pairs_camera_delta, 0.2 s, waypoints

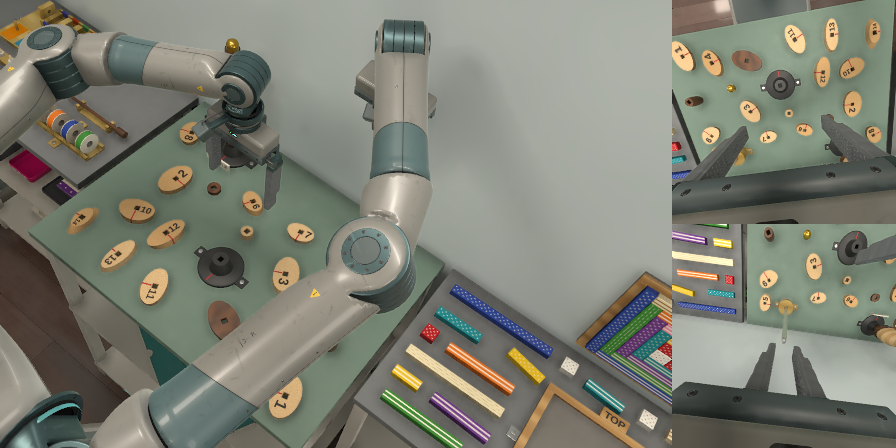R 95 -144 1155, 0 44 90, -79 -55 26, 30. L -179 -80 1220, -13 57 81, -79 -56 27, 128. Base. Camera 1199, 13 -57 -81

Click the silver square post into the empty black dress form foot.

R: position x=-6 y=+32 z=+44 | L: position x=+1 y=+1 z=+0 | base forward=-1 left=+0 turn_left=+0.0
